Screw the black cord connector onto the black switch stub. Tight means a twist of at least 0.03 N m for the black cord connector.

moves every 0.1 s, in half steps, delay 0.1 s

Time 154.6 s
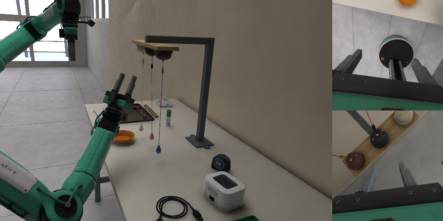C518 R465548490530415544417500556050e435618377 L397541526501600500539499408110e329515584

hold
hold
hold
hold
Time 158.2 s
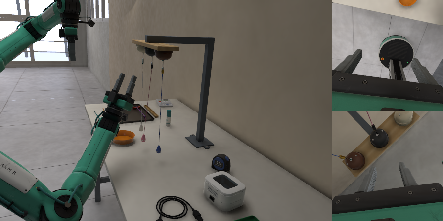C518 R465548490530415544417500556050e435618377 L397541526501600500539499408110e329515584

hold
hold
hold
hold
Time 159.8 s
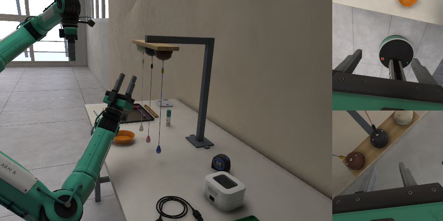C518 R465548490530415544417500556050e435618377 L397541526501600500539499408110e329515584

hold
hold
hold
hold
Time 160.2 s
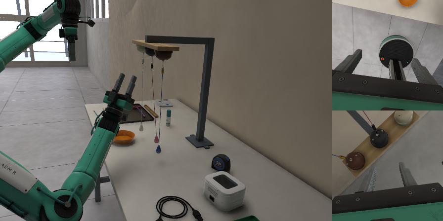C518 R465548490530415544417500556050e435618377 L397541526501600500539499408110e329515584

hold
hold
hold
hold
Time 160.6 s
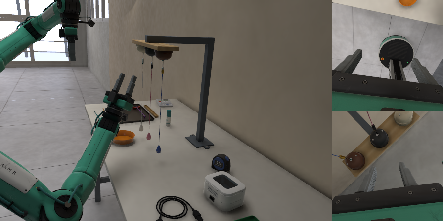C518 R465548490530415544417500556050e435618377 L397541526501600500539499408110e329515584

hold
hold
hold
hold
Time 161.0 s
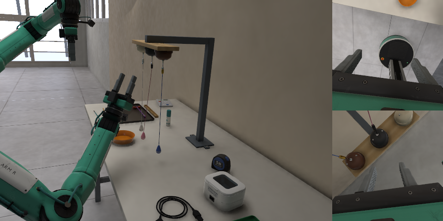C518 R465548490530415544417500556050e435618377 L397541526501600500539499408110e329515584

hold
hold
hold
hold
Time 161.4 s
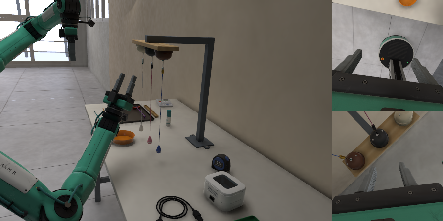C518 R465548490530415544417500556050e435618377 L397541526501600500539499408110e329515584

hold
hold
hold
hold
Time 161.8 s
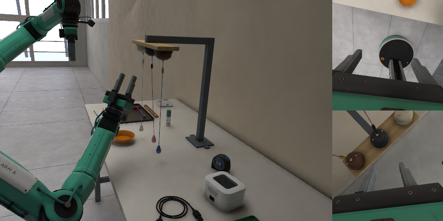C518 R465548490530415544417500556050e435618377 L397541526501600500539499408110e329515584

hold
hold
hold
hold
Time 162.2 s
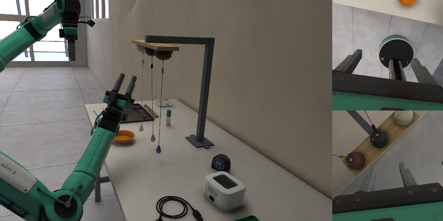C518 R465548490530415544417500556050e435618377 L397541526501600500539499408110e329515584

done
